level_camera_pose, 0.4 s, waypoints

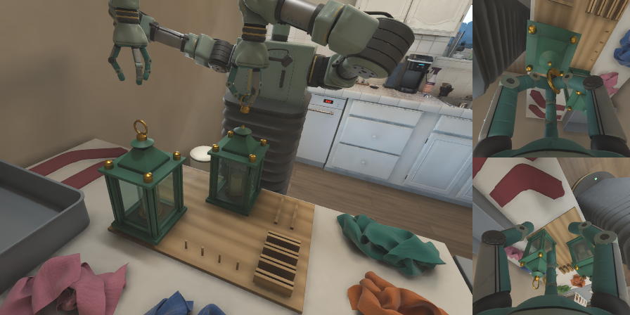R -306 170 755, 0 100 0, 100 0 8, 63, tips 0 -40 147, 34 20 147, -34 19 147. L 43 176 620, -1 100 0, 36 0 -93, 0, tips 0 8 133, 7 -4 132, -5 -4 133. Base. Camera 530, 5 50 87, 100 -9 0
R424543439500600500600500508063t500500500i500500500m500500500 L511544405499600500536500407000t500500500i500500500m500500500 B500500500

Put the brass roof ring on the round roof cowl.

L510550407499600500541500409000t500493496i492505494m509505493
